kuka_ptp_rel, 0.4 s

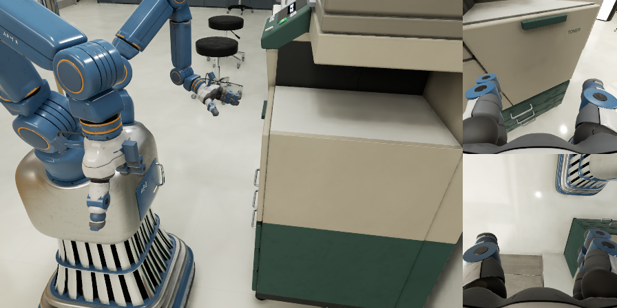R joints 10 -7 -15 112 -22 67 -108, 300 -400 944, 0 0 -100, 0 100 0, 115, tips 0 -72 116, 15 70 117, -15 70 117. L joints 33 30 -30 136 -82 -74 91, 371 337 775, 85 -40 -34, -43 -90 0, 115, tips 0 72 116, 15 -67 119, -15 -71 118. Torso joints 6. Camera 565 -841 1330, -12 83 -54, 99 15 1

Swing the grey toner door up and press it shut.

END
